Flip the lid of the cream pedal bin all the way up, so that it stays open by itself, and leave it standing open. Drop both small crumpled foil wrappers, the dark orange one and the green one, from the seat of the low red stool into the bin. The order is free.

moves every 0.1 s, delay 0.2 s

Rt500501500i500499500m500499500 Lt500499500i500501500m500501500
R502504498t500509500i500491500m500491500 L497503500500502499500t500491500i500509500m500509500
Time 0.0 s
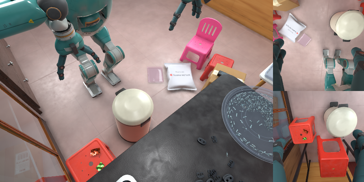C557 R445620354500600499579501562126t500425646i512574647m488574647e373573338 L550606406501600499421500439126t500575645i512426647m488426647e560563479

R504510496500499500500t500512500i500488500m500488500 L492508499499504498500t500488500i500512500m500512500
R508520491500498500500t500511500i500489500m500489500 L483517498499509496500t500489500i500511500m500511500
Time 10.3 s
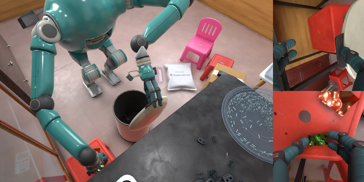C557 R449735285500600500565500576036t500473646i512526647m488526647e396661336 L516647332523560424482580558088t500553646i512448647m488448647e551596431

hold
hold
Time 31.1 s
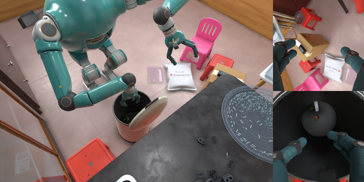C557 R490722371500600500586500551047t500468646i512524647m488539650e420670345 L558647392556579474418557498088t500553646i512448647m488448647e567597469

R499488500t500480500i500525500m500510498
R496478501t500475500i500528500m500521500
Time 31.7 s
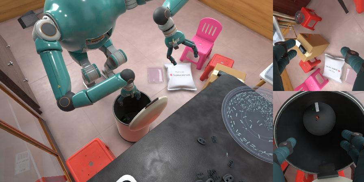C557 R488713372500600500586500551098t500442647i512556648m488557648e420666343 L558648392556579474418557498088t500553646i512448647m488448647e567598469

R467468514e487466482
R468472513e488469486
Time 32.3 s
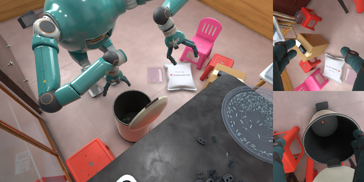C557 R470693379501600500586499551126t500425646i512574646m488575646e413646332 L558647392556579474418557498088t500553646i512448647m488448647e567597469

hold
hold
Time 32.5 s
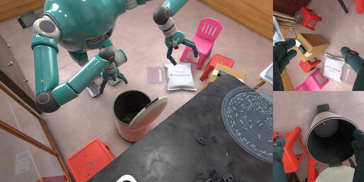C557 R467690381501600500586499551126t500425645i512574646m488575646e412644331 L558647392556579474418557498088t500553646i512448647m488448647e567597469

hold
hold
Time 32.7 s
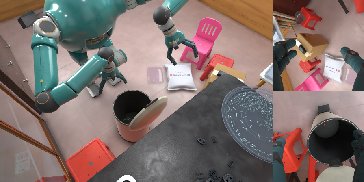C557 R466690381501600500586499551126t500425645i512574646m488575646e412644331 L558647392556579474418557498088t500553646i512448647m488448647e567597469

hold
hold
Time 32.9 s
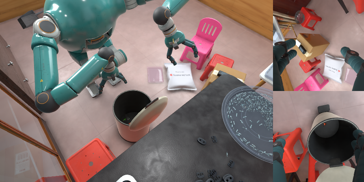C557 R466690381500600500586499551126t500425645i512574646m488575646e412644331 L558647392556579474418557498088t500553646i512448647m488448647e567597469

hold
hold
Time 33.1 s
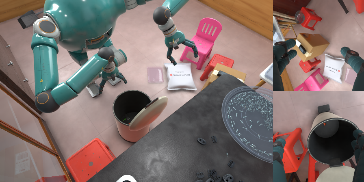C557 R466690381500600500586499551126t500425645i512574646m488575646e412644331 L558647392556579474418557498088t500553646i512448647m488448647e567597469

hold
hold
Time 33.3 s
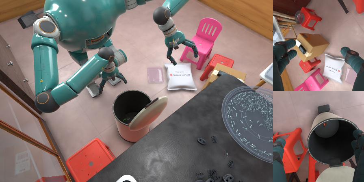C557 R466690381500600500586499551126t500425645i512574646m488575646e412644331 L558647392556579474418557498088t500553646i512448647m488448647e567597469

done
